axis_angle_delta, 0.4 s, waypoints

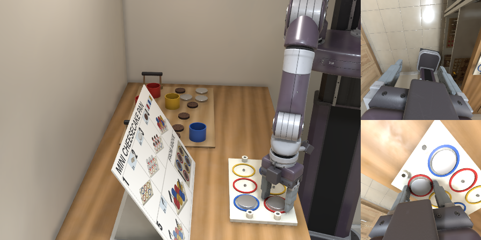R 531 -182 889, 0 0 -100, -45 -89 0, 62. L 442 213 1093, 0 0 -100, 0 -100 0, 94. Base. Camera 1437 -150 1594, -84 -28 -47, -32 95 0

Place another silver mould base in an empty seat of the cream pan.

right position: -1.5 -2.1 4.1
left rotation: 0.05 -1.00 0.00 0.1
base: 0.0 0.0 0.0
